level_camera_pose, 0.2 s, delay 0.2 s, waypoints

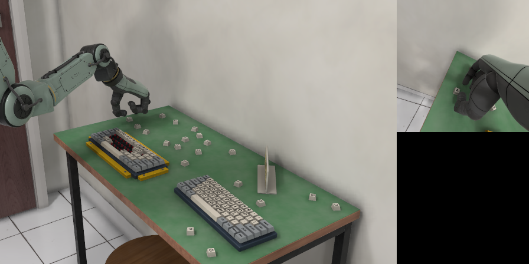R -211 629 1542, -9 99 14, 87 1 48, 11, tips 22 35 129, 24 77 131, 8 52 90, -13 48 80. Base. Camera 650, 0 41 91, 100 -1 0
R447657635491599514587501548011t500500500i500500500m500500500r500500500 B500500500

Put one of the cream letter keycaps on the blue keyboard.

R447659635491599515587501548011i500501500
